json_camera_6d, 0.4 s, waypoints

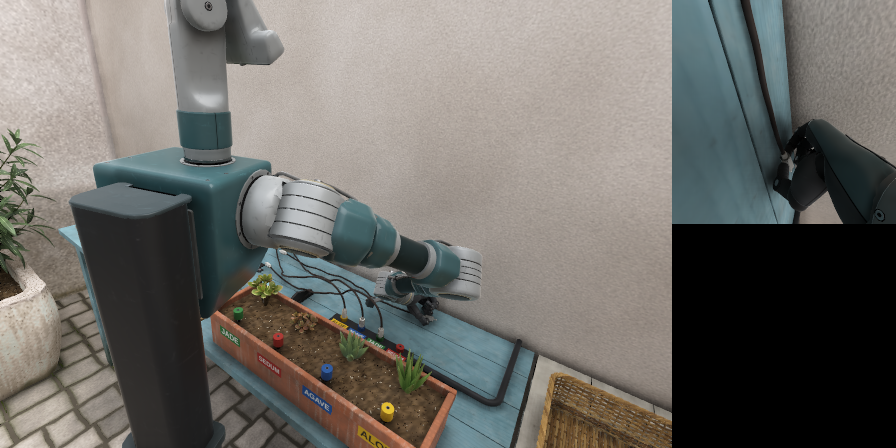R 302 308 1063, 59 81 1, 45 -34 82, 1, tips 18 36 105, 18 59 107, 7 44 69, -10 40 61, -21 40 55. Base. Camera 690, 6 -91 -40
{"arm": {"position": [0.302, 0.308, 1.063], "rotation": [-0.665, 0.485, 0.567, 0.455, -0.340, 0.823], "gripper": 0.001, "thumb": [0.018, 0.036, 0.105], "index": [0.018, 0.059, 0.107], "middle": [0.007, 0.044, 0.069], "ring": [-0.010, 0.040, 0.061], "little": [-0.021, 0.040, 0.055]}, "base": [0.000, 0.000, 0.000]}

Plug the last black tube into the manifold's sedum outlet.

{"arm": {"position": [0.302, 0.302, 1.057], "rotation": [-0.665, 0.488, 0.565, 0.455, -0.335, 0.825], "gripper": 0.000, "thumb": [0.020, 0.055, 0.094], "index": [0.023, 0.039, 0.095], "middle": [0.007, 0.044, 0.063], "ring": [-0.010, 0.041, 0.057], "little": [-0.021, 0.041, 0.051]}, "base": [0.000, 0.000, -0.001]}
